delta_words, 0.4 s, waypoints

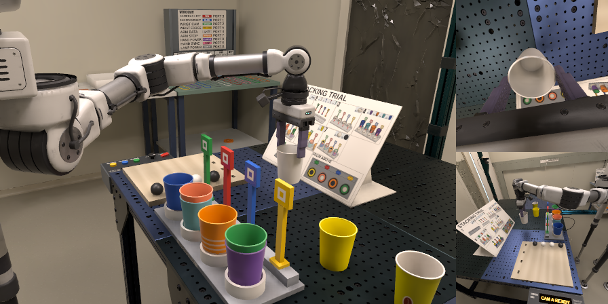R 164 325 913, 0 100 1, -50 0 87, 72. Base. Camera 492, 0 35 94, 100 -1 0

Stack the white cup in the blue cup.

R left 101 up 106 near 34 ccw 2 close 2 B500500500
